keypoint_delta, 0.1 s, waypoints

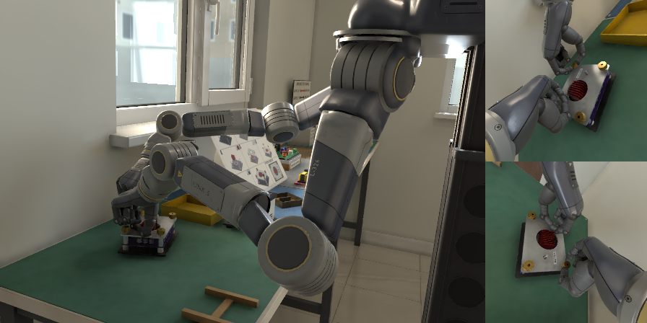R -228 343 924, 0 100 0, -54 0 -84, 3, tips 19 34 106, 18 59 108, 7 45 70, -10 42 62, -22 40 56. L -205 348 820, -9 99 8, 73 12 -68, 0, tips 17 -41 104, 20 -51 106, 7 -45 63, -10 -43 56, -22 -42 51. Base. Camera 386, 1 21 98, 100 -5 0

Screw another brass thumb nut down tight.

R498501500505500504500500496t501499499i500503499m500500500r500500500l500500500 L499513500503501496503501496t501495500i501506498m500500501r500501501l500500500 B500500500
